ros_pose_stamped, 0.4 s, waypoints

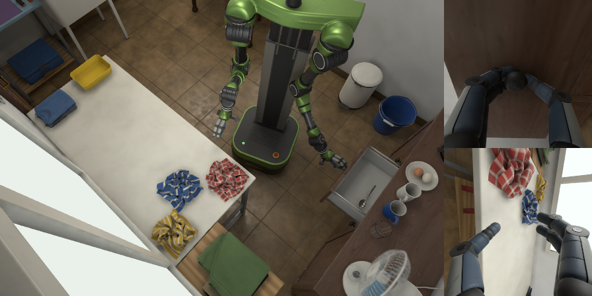R 468 -181 356, 88 0 -47, 47 0 88, 60, tips 0 -39 145, 12 39 147, -12 38 146. L 254 549 81, 33 94 -2, -1 -2 -100, 12, tips 0 16 144, 12 -14 145, -12 -13 145. Base. Camera 1140 184 1827, -37 -19 -91, -40 92 -3
right_pose: {position: {x: 0.4684, y: -0.1809, z: 0.3555}, orientation: {x: 0.605, y: 0.607, z: 0.365, w: 0.364}}
right_gripper: {position: 0.0600}
right_thumb: {thumb_x: 0.0000, thumb_y: -0.0387, thumb_z: 0.1455}
right_index: {index_x: 0.0115, index_y: 0.0385, index_z: 0.1466}
right_middle: {middle_x: -0.0115, middle_y: 0.0382, middle_z: 0.1465}
left_pose: {position: {x: 0.2536, y: 0.5493, z: 0.0809}, orientation: {x: -0.705, y: 0.120, z: -0.119, w: 0.689}}
left_gripper: {position: 0.0117}
left_thumb: {thumb_x: 0.0000, thumb_y: 0.0155, thumb_z: 0.1443}
left_index: {index_x: 0.0115, index_y: -0.0138, index_z: 0.1452}
left_middle: {middle_x: -0.0115, middle_y: -0.0128, middle_z: 0.1451}
base: {forward: 0.0000, left: 0.0000, turn_left: 0.000}

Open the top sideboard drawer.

right_pose: {position: {x: 0.4680, y: -0.1811, z: 0.3556}, orientation: {x: 0.604, y: 0.607, z: 0.365, w: 0.364}}
right_thumb: {thumb_x: 0.0000, thumb_y: -0.0389, thumb_z: 0.1454}
right_index: {index_x: 0.0115, index_y: 0.0386, index_z: 0.1466}
right_middle: {middle_x: -0.0115, middle_y: 0.0382, middle_z: 0.1464}
left_pose: {position: {x: 0.2498, y: 0.5439, z: 0.0823}, orientation: {x: -0.704, y: 0.120, z: -0.118, w: 0.690}}
left_gripper: {position: 0.0000}
left_thumb: {thumb_x: 0.0000, thumb_y: -0.0087, thumb_z: 0.1323}
left_index: {index_x: 0.0115, index_y: 0.0030, index_z: 0.1378}
left_middle: {middle_x: -0.0115, middle_y: 0.0033, middle_z: 0.1378}
base: {forward: 0.0000, left: -0.0001, turn_left: 0.000}
